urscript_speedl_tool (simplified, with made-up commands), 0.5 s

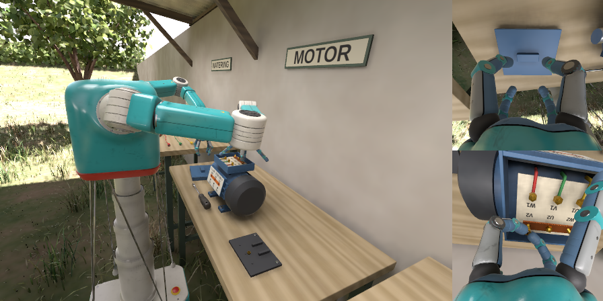R 88 322 846, 0 100 1, 23 -1 97, 5, tips 0 -9 111, 98 0 107, 0 10 111, -99 0 106. L -110 396 1134, 1 100 0, 86 -1 -50, 64, tips 0 38 123, 38 0 123, 0 -39 123, -38 0 123. Base. Camera 1291, 2 32 95, 100 -5 0

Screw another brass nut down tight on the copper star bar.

right: speedl(in_tool([0.001, 0.001, 0.009, 0.00, 0.00, 0.00]), a=5)
right: rq_move(255)
right: set_thumb([0.000, 0.000, 0.000])
right: set_index([0.000, 0.000, 0.000])
right: set_middle([0.000, 0.000, 0.000])
right: set_ring([0.000, 0.000, 0.000])
left: speedl(in_tool([0.000, 0.000, 0.000, 0.00, 0.00, 0.00]), a=5)
left: rq_move(126)
left: set_thumb([0.000, 0.000, 0.000])
left: set_index([0.000, 0.000, 0.000])
left: set_middle([0.000, 0.000, 0.000])
left: set_ring([0.000, 0.000, 0.000])
set_base([0.000, 0.000, 0.000])
